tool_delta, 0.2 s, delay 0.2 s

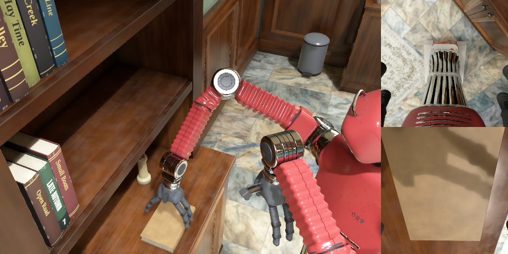R -84 1134 818, -10 98 -15, 92 3 -40, 126, tips 18 -82 142, 18 82 142, -18 82 142, -18 -82 142. L 196 787 565, 0 100 -1, -37 1 93, 126, tips 18 74 147, 18 -74 147, -18 -74 147, -18 74 147. Camera 2043, 0 65 76, 100 0 0

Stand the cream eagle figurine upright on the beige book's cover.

R507490493501496476500t500510504i500487504m500489504r500511504 L500500500
